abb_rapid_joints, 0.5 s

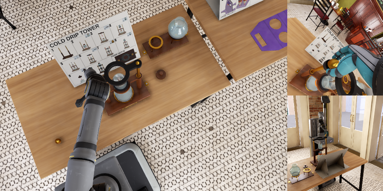R joints 17 1 -16 104 25 46 -43, 455 -184 377, -2 0 -100, 100 -6 -2, 36, tips 12 15 104, 18 63 105, 4 64 105. Torso joints 572. Base. Camera 134 -228 1210, 21 -12 -97, -48 -88 0
MoveAbsJ [17.5,1.4,-15.9,103.6,24.6,45.5,-42.9], vmax, fine, tool0;
g_MoveTo 35.7;
Set_thumb [12.4,15.2,104.3];
Set_index [17.8,63.3,105.5];
Set_middle [3.8,63.7,104.9];
Set_torso [572.4];
Set_base [0.0,0.0,0.0];

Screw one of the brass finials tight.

MoveAbsJ [29.2,25.7,-13.6,72.7,41.9,91.0,-104.3], vmax, fine, tool0;
Set_thumb [12.3,15.4,104.3];
Set_index [17.9,63.2,105.5];
Set_middle [3.8,64.5,105.0];
Set_base [0.0,0.1,0.0];
